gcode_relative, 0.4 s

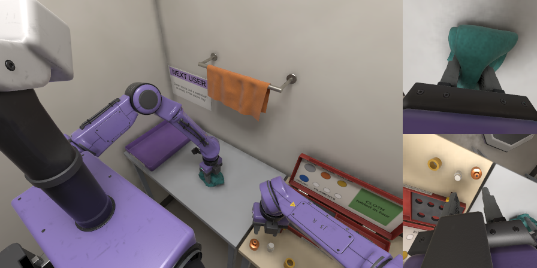R 352 -236 952, 0 0 -100, -47 88 0, 46. L 493 75 822, 0 0 -100, 97 -22 -1, 36. Base. Camera 34 -278 1638, 56 48 -68, 60 -80 -7

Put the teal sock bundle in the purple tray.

T2 G91 G1 X0.0 Y0.1 Z14.3 A0.0 B0.0 C0.0 S24.4
